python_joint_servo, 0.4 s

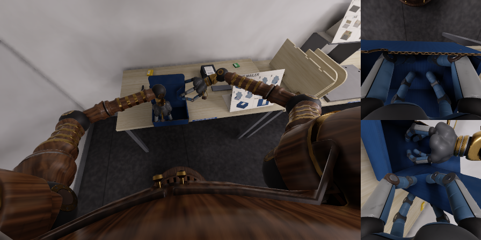R joints 60 68 -102 95 123 -50 -29, 674 -113 156, 4 85 -53, 72 34 60, 41, tips 0 -27 179, 31 -1 180, 0 33 179, -28 0 180. L joints 34 60 -99 103 59 -89 26, 586 42 18, -1 1 -100, -69 72 1, 49, tips 0 36 177, 33 1 176, 0 -33 176, -33 1 176. Torso joints 365. Base. Camera 100 -11 812, 49 -7 -87, -15 -99 0
right.servo_j([1.045, 1.192, -1.779, 1.655, 2.143, -0.873, -0.506])
right.gripper.move(0.041)
right.move_thumb(0.000, -0.027, 0.179)
right.move_index(0.031, -0.001, 0.180)
right.move_middle(0.000, 0.033, 0.179)
right.move_ring(-0.028, 0.000, 0.180)
left.servo_j([0.587, 1.053, -1.732, 1.791, 1.036, -1.554, 0.449])
left.gripper.move(0.049)
left.move_thumb(0.000, 0.036, 0.177)
left.move_index(0.033, 0.001, 0.176)
left.move_middle(0.000, -0.033, 0.176)
left.move_ring(-0.033, 0.001, 0.176)
torso.move(0.365)
base.move(0.000, 0.000, 0.000)

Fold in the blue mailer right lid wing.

right.servo_j([1.017, 1.190, -1.772, 1.652, 2.130, -0.857, -0.482])
right.gripper.move(0.028)
right.move_thumb(0.000, -0.020, 0.176)
right.move_index(0.019, 0.000, 0.175)
right.move_middle(0.000, 0.025, 0.176)
right.move_ring(-0.017, 0.000, 0.175)
left.servo_j([0.596, 1.043, -1.745, 1.788, 1.018, -1.535, 0.447])
left.gripper.move(0.058)
left.move_thumb(0.000, 0.039, 0.178)
left.move_index(0.038, 0.000, 0.179)
left.move_middle(0.000, -0.038, 0.178)
left.move_ring(-0.038, 0.001, 0.179)
torso.move(0.364)
